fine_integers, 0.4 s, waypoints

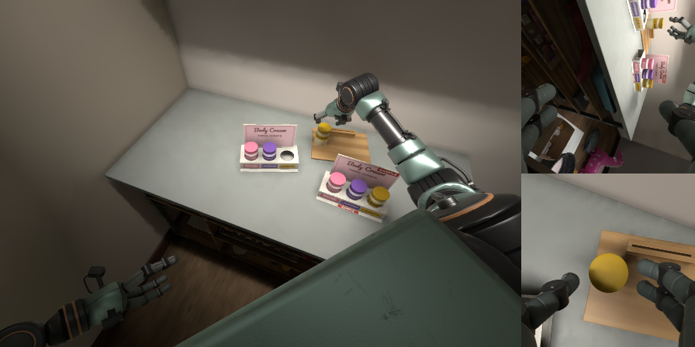R 574 -543 917, 46 -19 -86, -38 -92 0, 55, tips 0 -37 145, 12 35 146, -12 36 146. L 314 107 919, 18 -87 -47, 4 -47 88, 100, tips 0 59 145, 12 -58 147, -12 -58 147. Base. Camera 117 -34 1464, 52 -26 -81, -45 -89 0
57422,-54289,91706,28828,-5738,7776,5487,0,-3652,14500,1151,3533,14629,-1152,3557,14614,31436,10660,91886,20554,1516,1665,9961,0,5882,14545,1152,-5765,14687,-1151,-5813,14673,0,0,0

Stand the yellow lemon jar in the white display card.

58281,-54727,86772,28833,-5739,7763,6029,0,-3945,14500,1152,3826,14629,-1152,3850,14614,31452,10668,91888,20547,1517,1665,9973,0,5920,14586,1152,-5759,14663,-1151,-5838,14701,2,1,0
